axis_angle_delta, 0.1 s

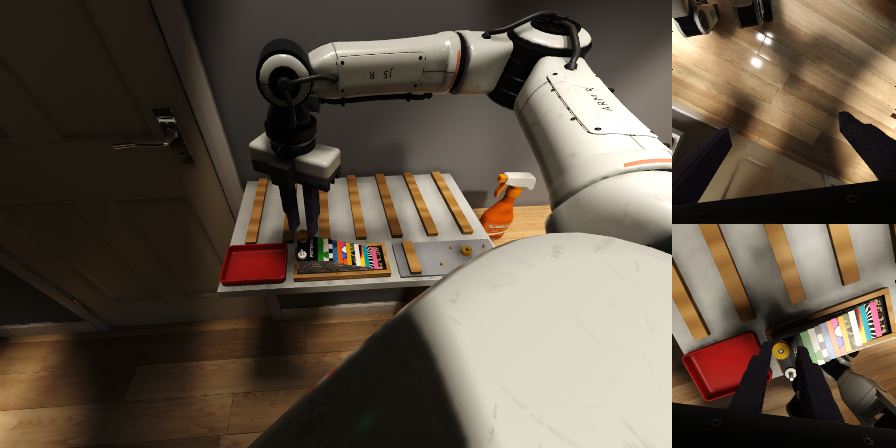R 433 -229 98, 0 0 -100, -91 -42 0, 28. L 405 246 254, 0 0 -100, 0 100 0, 128. Base. Head -40 46. Camera 132 -52 459, 53 -45 -72, -65 -76 0

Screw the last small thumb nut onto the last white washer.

right position: -2.3 -2.8 1.1; rotation: 0.00 0.00 1.00 13.0; gripper: 3.4
left position: 0.0 0.0 0.0
base: 0.0 0.0 0.0
